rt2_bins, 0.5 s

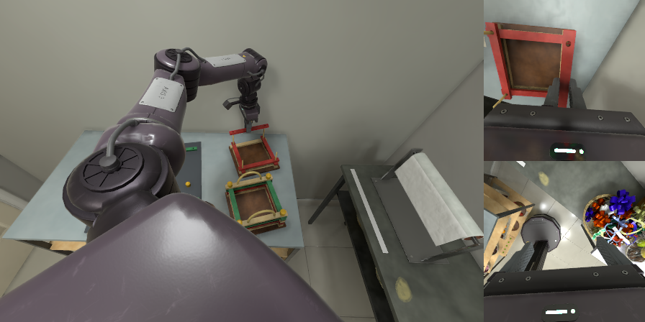R 380 -342 415, 0 0 -100, 0 -100 0, 110. L 527 527 121, 0 0 -100, 40 92 0, 16. Base. Head 50 52. Camera 103 59 696, 39 47 -79, 77 -64 0

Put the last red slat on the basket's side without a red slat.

0 128 128 128 128 128 128 0 127 128 116 128 128 128 255 128 128 128 128 128
